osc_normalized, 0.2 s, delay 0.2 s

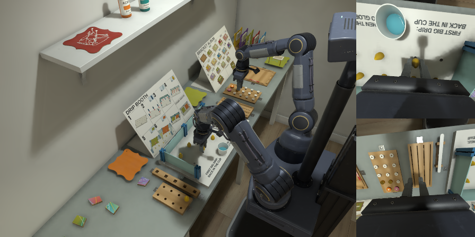R 447 -370 132, 0 1 -100, 0 100 1, 16. L 444 64 39, 0 0 -100, 0 100 0, 20. Base. Camera 12 834 1097, 43 -58 -69, -83 -55 -6

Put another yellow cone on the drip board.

[0.000, 0.000, 0.000, 0.000, 0.000, 0.000, 0.71, -0.003, -0.002, -0.018, 0.000, 0.000, 0.000, 0.99, 0.000, 0.000, 0.000]
